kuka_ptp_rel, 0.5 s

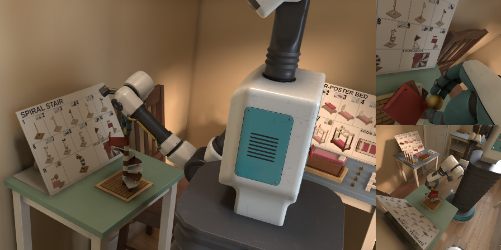R joints 24 3 103 -28 -103 45, 483 -333 230, 0 0 -100, 54 -84 0, 20, tips 14 29 124, 24 64 125, 6 64 125, -10 42 56, -22 42 51. Torso joints 422. Base. Camera -84 852 872, 26 -87 -42, -94 -33 10

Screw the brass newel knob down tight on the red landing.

PTP_REL {A1 -8.09, A2 19.07, A3 12.29, A4 43.05, A5 9.47, A6 -27.75}
GRIP(27.0)
SET_thumb({thumb_x -0.2, thumb_y -3.5, thumb_z 0.3})
SET_index({index_x 0.3, index_y 3.4, index_z -0.2})
SET_middle({middle_x 0.0, middle_y 3.5, middle_z 0.2})
SET_ring({ring_x 0.5, ring_y -0.6, ring_z 2.4})
SET_little({little_x 0.7, little_y 0.0, little_z 0.9})
